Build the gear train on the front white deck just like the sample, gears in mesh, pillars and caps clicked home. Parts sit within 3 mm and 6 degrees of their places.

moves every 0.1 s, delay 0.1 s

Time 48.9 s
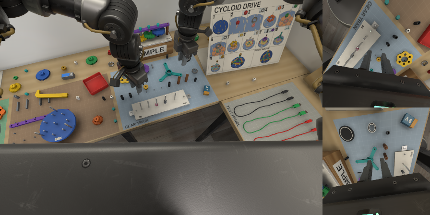C565 R524630367500600500543500410024e567529333 L470630332498600496416501554028e416533329

R485504483500502500500 L459500524496445501500e461506490
R477506475500505500500 L461500527496445500500e464508489
R472512471500507500500 L464500531496445500500e469509490
R474523471499508500500 L467500533497445500500e472509490
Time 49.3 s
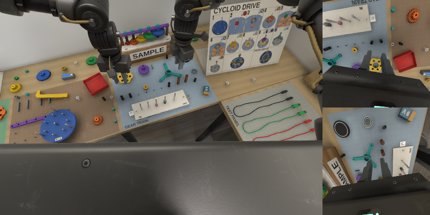C565 R518632360500600500540500408024e564531334 L454631342502600491401501486028e401537325

R480529477499507500500 L471499538497445499500
R488531486 L475500541497445498500
R494525494500502500500 L479501544498445497500
R498518498 L481501546498446497500
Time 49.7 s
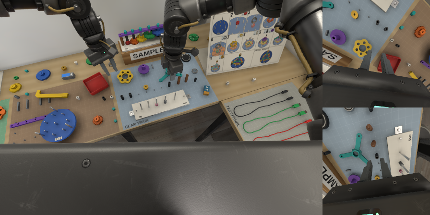C565 R511640353500600499533500406024e560537334 L445630354510599490429500430028e395539323

R500511499 L483501550499445497500
R500505499 L485500552500446497500
R500503499 L487501554501445497500
L487501555501446497500
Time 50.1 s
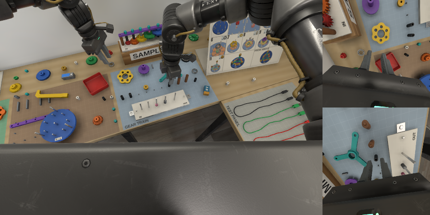C565 R511646352500600499532499405024e559541334 L438630372518598498492500400028e395545323

L487502555502445497500
L486503555503445497500
L487510550503448498500
L487522545503455499500
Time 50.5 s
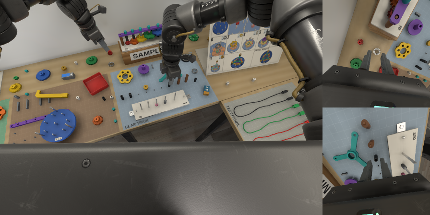C565 R510646352500600499532500405024e558542334 L431631395518597515566500425028e406552327

L490532535502467499500e552523511
L494538522502482500500e550527507
L498531512e541525503
L501522505e527520500
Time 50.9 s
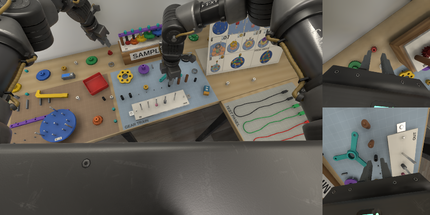C565 R510646352500600499532499405024e558542334 L427643406512597522590499456028e424561330

L501512502e513511500
L501506501e506506499
L501504501e503503500
hold
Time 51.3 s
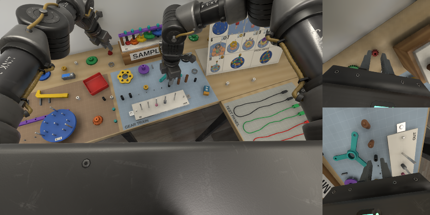C565 R510646352500600499532500405024e558542335 L427648407512597523590500456028e427564330

L500501500
hold
hold
hold
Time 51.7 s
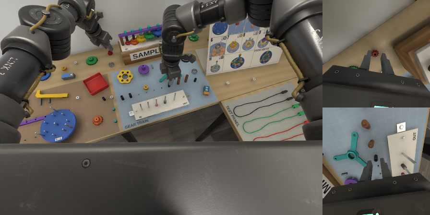C565 R510646352500600499532499405024e558542334 L427648407512597523590500455028e428565330

R500508501501500500500
R501517501
R501520500
R500516501
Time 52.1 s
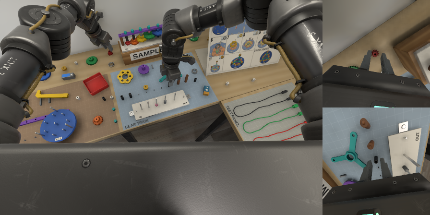C565 R511651352500600500532500405024e558546335 L427648407512597523590500455028e428565330

R500510500
R500506500
hold
hold
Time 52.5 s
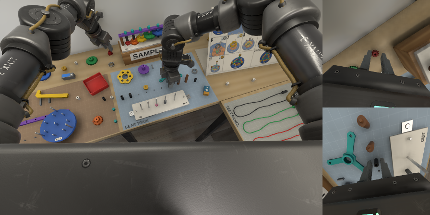C565 R511654352500600500532500405024e557548334 L427648407512597523590500455028e428565330

hold
R500500500500500500476
hold
hold
hold
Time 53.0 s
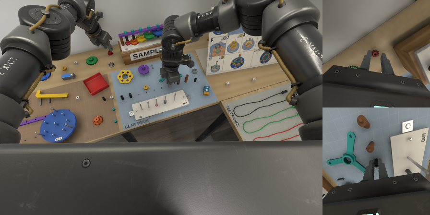C565 R511654352500600500532500405012e557548334 L427648407512597523590500455028e428565330

hold
R500497499
R500495499
R500492500
R500490500
